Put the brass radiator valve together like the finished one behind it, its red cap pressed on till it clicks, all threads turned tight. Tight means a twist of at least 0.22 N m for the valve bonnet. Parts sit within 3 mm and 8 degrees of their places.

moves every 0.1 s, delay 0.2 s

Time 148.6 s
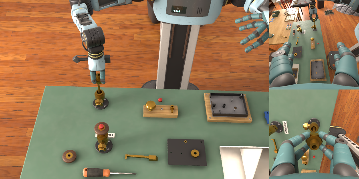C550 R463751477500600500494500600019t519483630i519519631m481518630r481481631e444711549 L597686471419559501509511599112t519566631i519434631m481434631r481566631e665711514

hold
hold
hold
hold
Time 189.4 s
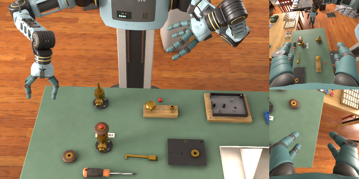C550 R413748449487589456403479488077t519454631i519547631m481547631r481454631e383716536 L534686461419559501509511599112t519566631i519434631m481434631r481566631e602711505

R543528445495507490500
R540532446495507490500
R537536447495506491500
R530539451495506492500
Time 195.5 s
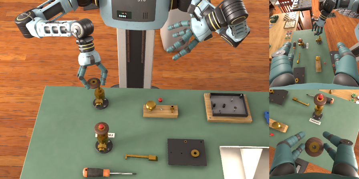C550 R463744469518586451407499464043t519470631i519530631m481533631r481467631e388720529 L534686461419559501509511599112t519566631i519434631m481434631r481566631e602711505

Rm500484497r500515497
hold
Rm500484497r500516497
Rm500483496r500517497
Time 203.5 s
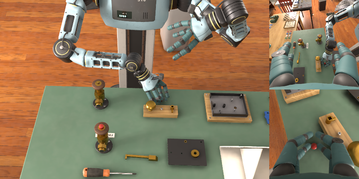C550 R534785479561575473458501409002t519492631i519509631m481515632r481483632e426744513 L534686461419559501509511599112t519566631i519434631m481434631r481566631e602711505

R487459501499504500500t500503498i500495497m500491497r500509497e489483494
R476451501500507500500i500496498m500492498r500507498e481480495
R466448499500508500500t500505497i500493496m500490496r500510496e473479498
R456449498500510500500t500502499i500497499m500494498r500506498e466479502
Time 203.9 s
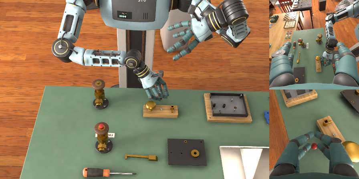C550 R532777478560574470455500411000t519494631i519507631m481515631r481485632e423740511 L535686461419559501509511599112t519566631i519434631m481434631r481566631e602711505

R449452497500511500500e462479507
R444456497500512500500i500497499m500494498e457480512
R440460497500513500500e457479516
R438465497500513500500
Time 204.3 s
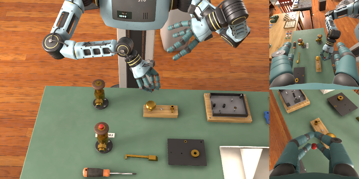C550 R519762478556574464446500416000t519494630i519507631m481515631r481485631e412734513 L534686461419559501509511599112t519566631i519434631m481434631r481566631e602711505

R436468496500513500500
R434472496501513501500
R433475496501512501500
R431479496501512501500
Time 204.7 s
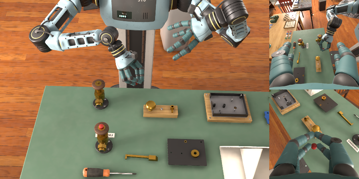C550 R500751476551574457435500424000t519494630i519507631m481515631r481485631e398728521 L534686461419559501509511599112t519566631i519434631m481434631r481566631e602711505

R431482496500511500500e457477547
R435488496500510500500
R441495496500508500500
R456505497500506501500
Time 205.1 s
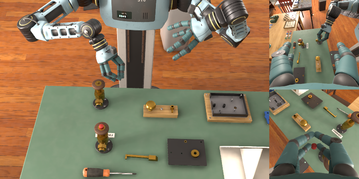C550 R479744475546574451426501432000t519494630i519507631m481515631r481485631e385722534 L534686461419559501509511599112t519566631i519434631m481434631r481566631e602711505

R470513499500504501500
R484513500
hold
hold
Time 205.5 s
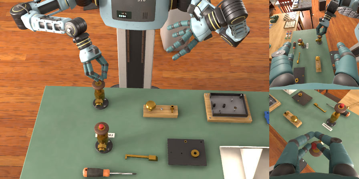C550 R466746474542574448422500437000t519494630i519507631m481515631r481485631e380719544 L534686461419559501509511599112t519566631i519434631m481434631r481566631e602711505

hold
hold
R501501501
R502503501
R502506502
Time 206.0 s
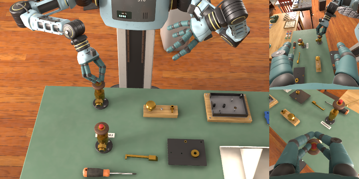C550 R464747474542575448422500438000t519494630i519507631m481515631r481485631e379719545 L534686461419559501509511599112t519566631i519434631m481434631r481566631e602711505

R501507502
R500507502
R500506501
hold
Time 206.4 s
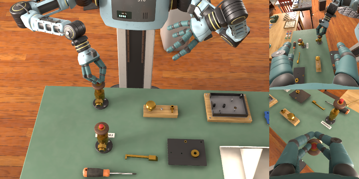C550 R465749474542575448422500438000t519494630i519507631m481515631r481485631e379720545 L534686461419559501509511599112t519566631i519434631m481434631r481566631e602711505

hold
hold
hold
Rt500499500i500500499m500496499r500504499
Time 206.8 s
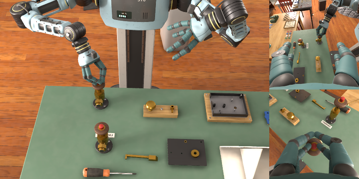C550 R465750474542575448422500438000t519494630i519507631m481515631r481485631e379720545 L534686461419559501509511599112t519566631i519434631m481434631r481566631e602711505

Rt500486502i500512501m500507500r500493500
Rt500472501i500527501m500520500r500481500
Rt500475501i500530501m500523500r500477500
Rt500479499
Ri500512499
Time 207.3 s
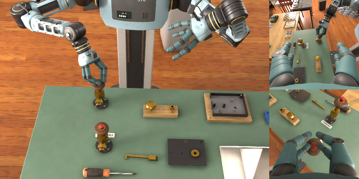C550 R465750474542575448422500438029t519476632i519522632m481525632r481475632e379720545 L534686461419559501509511599112t519566631i519434631m481434631r481566631e602711505

hold
Rr500498499
R500500501503502501500
R499501501509506504500
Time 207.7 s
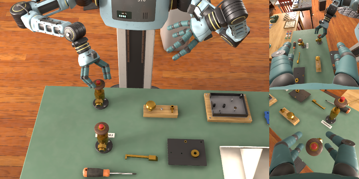C550 R465750474542575448422500438061t519461631i519538631m481538631r481461632e379720545 L534686461419559501509511599112t519566631i519434631m481434631r481566631e602711505

R499501500515510507500
R500501500518512510500
R500501500520513511500
R500500501520513511500
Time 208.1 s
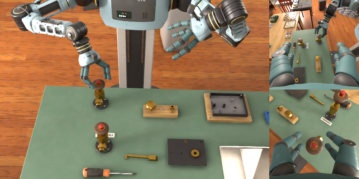C550 R464751474534582455417503444061t519461631i519539631m481538631r481461631e382721539 L534686461419559501509511599112t519566631i519434631m481434631r481566631e602711505

R499500502520514511500
R499500503520514511500
R499500503520514511500
R499499503521513511500
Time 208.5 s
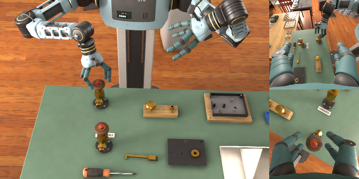C550 R464752474519594470410505457061t519461631i519539631m481538631r481461631e390721527 L534686461419559501509511599112t519566631i519434631m481434631r481566631e602711505

R499499503521513511500
R500498504520513511500e524484475
R500498504517511509500e520482480
R500498503511508506500e513484487
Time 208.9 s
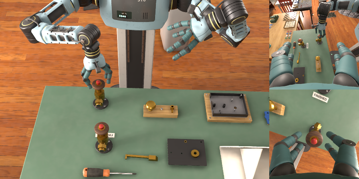C550 R463752475505599490404502471061t519461631i519539631m481538631r481461631e398719518 L534686461419559501509511599112t519566631i519434631m481434631r481566631e602711505

hold
hold
hold
hold
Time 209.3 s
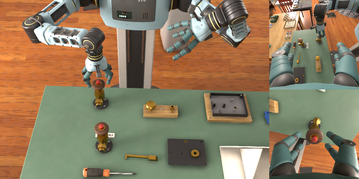C550 R464751476500600500402500478061t519461631i519539631m481538631r481461631e400715515 L534686461419559501509511599112t519566631i519434631m481434631r481566631e602711505

R499507501
R498515501
R498526501
R498534501
R499539501
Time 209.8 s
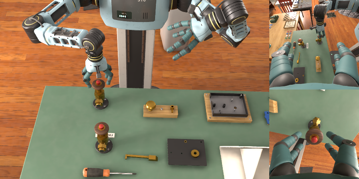C550 R463754476500600500402500478061t519461631i519539631m481538631r481461631e400716516 L534686461419559501509511599112t519566631i519434631m481434631r481566631e602711505

R500541501
R500537501
R499533502
R499527501
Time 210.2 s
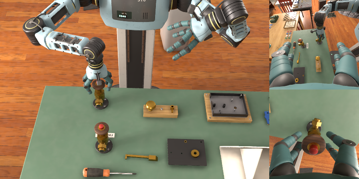C550 R463765476500600500402500478061t519461631i519539631m481538631r481461631e400722517 L534686461419559501509511599112t519566631i519434631m481434631r481566631e602711505

R499524501
R499522501
R500519501
R500518502
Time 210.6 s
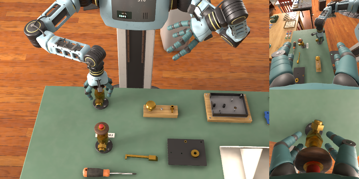C550 R463774476500600500402500478061t519461631i519539631m481538631r481461631e399725518 L534686461419559501509511599112t519566631i519434631m481434631r481566631e602711505

hold
hold
hold
hold
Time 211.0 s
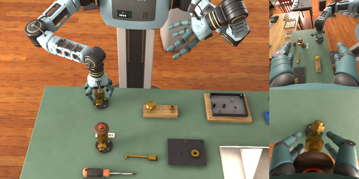C550 R463775476501600500402501478061t519461631i519539631m481538631r481461631e399725518 L534686462419559501509511599112t519566631i519434631m481434631r481566631e602711505

hold
R499510502
R499503502
R499495501
R499485501e500491497
R499474502e500486496
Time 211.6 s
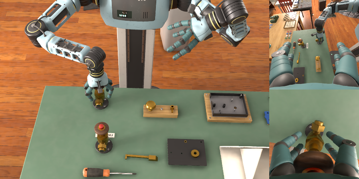C550 R463774476501600500402501478061t519461631i519539631m481538631r481461631e400725518 L534686461419559501509511599112t519566631i519434631m481434631r481566631e602711505

R499463502
R500456503
R500453502
R498450501498500500500
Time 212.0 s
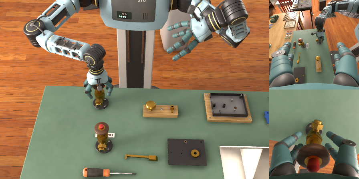C550 R463767476500600500402500478061t519461631i519539631m481538631r481461631e399721517 L534686461419559501509511599112t519566631i519434631m481434631r481566631e602711505

R494449502495500499500e494474501
R484452503489500498500e481471513
R473456505483500496500e469474527
R463465506479500495500e459483542
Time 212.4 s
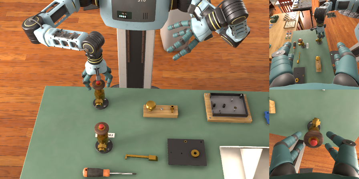C550 R462752476501600497402500478061t519461631i519539631m481538631r481461631e398714518 L534686461419559501509510599112t519566631i519434631m481434631r481566631e602711505

R457474507477500494500
R453482507477500495500
R453487506479501495500
R457490505482501496500
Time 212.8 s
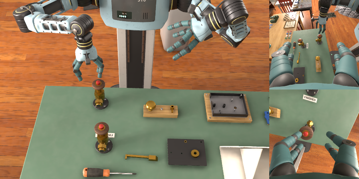C550 R452741477506597475402500478061t519461631i519539631m481538631r481461631e385709532 L534686461419559501509511599112t519566631i519434631m481434631r481566631e602711505

R465492505487501497500
R476495504492500499500
hold
hold
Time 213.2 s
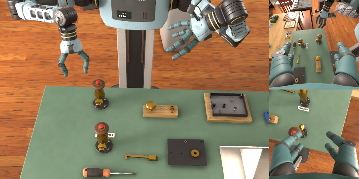C550 R439738478509590457402500479061t519461631i519539631m481538631r481461631e377708550 L534686461419559501509511599112t519566631i519434631m481434631r481566631e602711505

hold
hold
hold
hold
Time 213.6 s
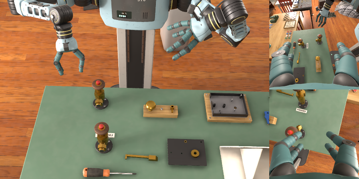C550 R437738478509589456402500479061t519461631i519539631m481538631r481461631e376708552 L534686461419559501509510599112t519566631i519434631m481434631r481566631e602711505

hold
hold
hold
hold
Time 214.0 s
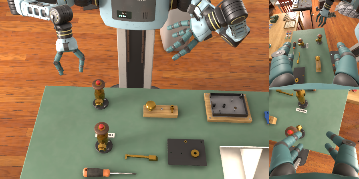C550 R437738478509589456402500479061t519461631i519539631m481538631r481461631e376708552 L534686461419559501509511599112t519566631i519434631m481434631r481566631e602711505

hold
hold
hold
hold
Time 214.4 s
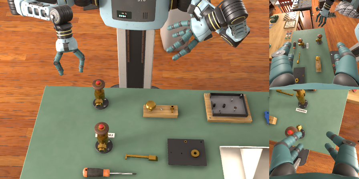C550 R437738478509589456402500479061t519461631i519539631m481538631r481461631e376708552 L534686461419559501509511599112t519566631i519434631m481434631r481566631e602711505

done
